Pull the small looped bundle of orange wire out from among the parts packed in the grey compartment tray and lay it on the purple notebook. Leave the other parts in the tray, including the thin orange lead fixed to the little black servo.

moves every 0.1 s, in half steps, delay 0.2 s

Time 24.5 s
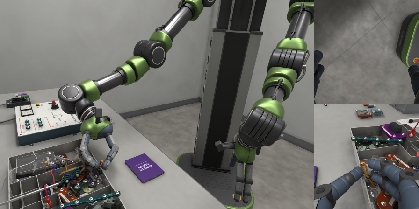C522 R472586355528546416409485462007t500487646i512510647m488512647e498526452 L573608375500600500516500599126t500575645i512426647m488426647e617524425

Rt500504499i500498499m500494499
Rt500508497i500497498m500492498
Rt500510496i500495497m500491497
Rt500508496m500491496
Rt500505498m500493497
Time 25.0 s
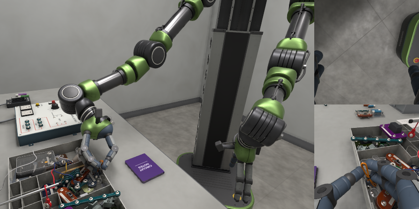C522 R472586355528546416409485462002t500490645i512506646m488512647e498526452 L573608375500600500516500599126t500575645i512426647m488426647e617524425

Rt500502500i500498500m500496499
R503494503t500499501i500500501m500499500
Rt500498501i500501501
R503492503t500499501i500499500
R503492503m500498499
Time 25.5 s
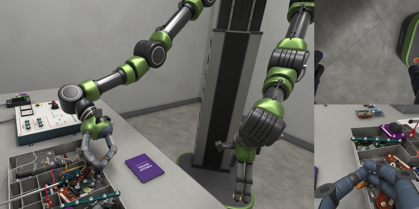C522 R472586355528546416409485462000t500494643i512505646m488507646e498526452 L573608375500600500516500599126t500575645i512426647m488426647e617525425

R503490503t500502499m500497499
hold
Rt500501500m500499500
hold
hold
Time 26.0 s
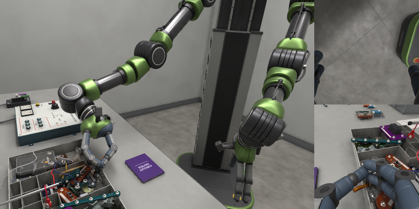C522 R472585355528546416409485462000t500494644i512504646m488505645e498527453 L573608375500600500516500599126t500575645i512426647m488426647e617525425

Ri500500499
Rt500494501i500506501m500505501
Rt500486501i500514501m500513501
Rt500483501i500518501m500517501
Rt500487500
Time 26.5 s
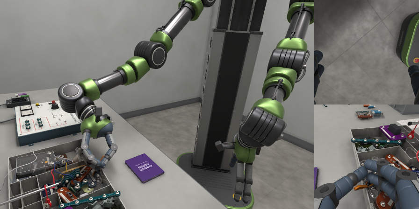C522 R472585355528546416409485462000t500491645i512507646m488507646e498527453 L573608375500600500516500599126t500575645i512426647m488426647e617524425

Rt500493500m500508500
hold
hold
hold
hold
R503494503
